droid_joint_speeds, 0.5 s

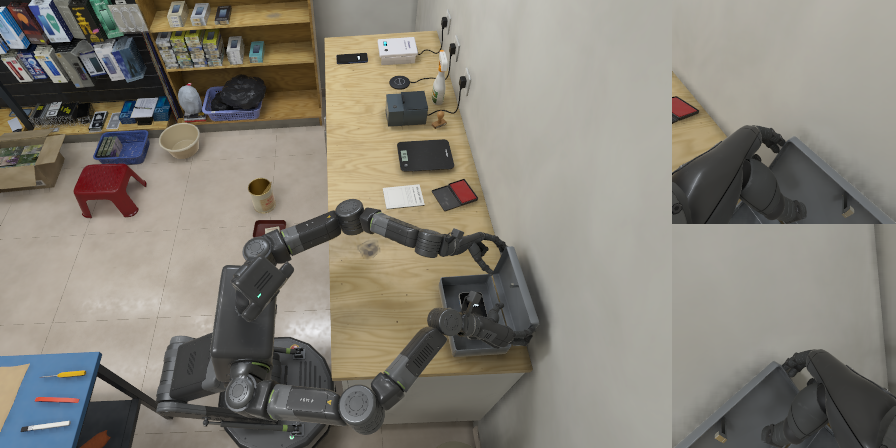R joints 119 16 -96 60 -131 54 -43, 804 -63 1106, 70 56 -44, 62 -79 -2, 82, tips 15 0 124, 24 98 125, 6 95 125, -10 40 66, -21 39 60. L joints 107 23 -73 67 -144 63 -54, 798 126 1104, 72 -53 -44, -58 -81 2, 82, tips 15 1 125, 23 -98 125, 6 -95 125, -10 -40 66, -22 -40 59. Torso joints 168. Base. Camera 365 -552 2275, -3 58 -81, 100 -2 -5

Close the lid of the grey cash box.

[0.14, 0.32, -0.04, 0.80, 0.08, 0.39, 0.28, 0.32, 0.000, 0.000, 0.000, 0.001, -0.007, -0.001, 0.000, 0.000, 0.000, 0.000, 0.000, 0.000, 0.000, 0.000, 0.000, -0.04, 0.29, 0.03, 0.77, 0.09, 0.49, 0.26, 0.31, 0.000, 0.000, 0.000, 0.001, 0.007, 0.002, 0.000, 0.000, 0.000, 0.000, 0.000, 0.000, 0.000, 0.000, 0.000, 0.002, 0.000, 0.000, 0.000]
